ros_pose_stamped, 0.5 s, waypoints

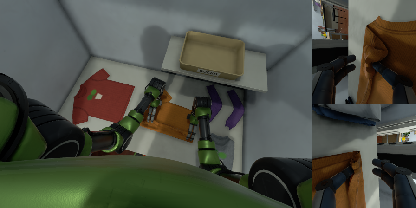R 279 -160 44, -80 7 -59, -59 7 81, 37, tips 0 -28 145, 12 26 146, -12 26 146. L 339 89 46, -81 7 -59, 58 -5 -81, 37, tips 0 28 145, 12 -26 146, -12 -26 146. Base. Camera 90 11 891, 39 7 -92, 19 -98 0
right_pose: {position: {x: 0.2788, y: -0.1599, z: 0.0443}, orientation: {x: 0.596, y: -0.664, z: -0.328, w: 0.310}}
right_gripper: {position: 0.0368}
right_thumb: {thumb_x: 0.0000, thumb_y: -0.0276, thumb_z: 0.1454}
right_index: {index_x: 0.0115, index_y: 0.0264, index_z: 0.1461}
right_middle: {middle_x: -0.0115, middle_y: 0.0261, middle_z: 0.1465}
left_pose: {position: {x: 0.3389, y: 0.0886, z: 0.0463}, orientation: {x: -0.656, y: -0.603, z: 0.308, w: 0.335}}
left_gripper: {position: 0.0371}
left_thumb: {thumb_x: 0.0000, thumb_y: 0.0278, thumb_z: 0.1452}
left_index: {index_x: 0.0115, index_y: -0.0263, index_z: 0.1463}
left_middle: {middle_x: -0.0115, middle_y: -0.0263, middle_z: 0.1465}
base: {forward: 0.0000, left: 0.0000, turn_left: 0.000}

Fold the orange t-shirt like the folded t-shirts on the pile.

right_pose: {position: {x: 0.3366, y: -0.1640, z: 0.0863}, orientation: {x: 0.646, y: -0.741, z: -0.132, w: 0.126}}
right_gripper: {position: 0.0373}
right_thumb: {thumb_x: 0.0000, thumb_y: -0.0279, thumb_z: 0.1450}
right_index: {index_x: 0.0115, index_y: 0.0276, index_z: 0.1461}
right_middle: {middle_x: -0.0115, middle_y: 0.0258, middle_z: 0.1464}
left_pose: {position: {x: 0.3914, y: 0.0932, z: 0.0850}, orientation: {x: -0.722, y: -0.667, z: 0.122, w: 0.139}}
left_gripper: {position: 0.0367}
left_thumb: {thumb_x: 0.0000, thumb_y: 0.0275, thumb_z: 0.1451}
left_index: {index_x: 0.0115, index_y: -0.0264, index_z: 0.1463}
left_middle: {middle_x: -0.0115, middle_y: -0.0265, middle_z: 0.1465}
base: {forward: -0.0001, left: 0.0000, turn_left: 0.000}
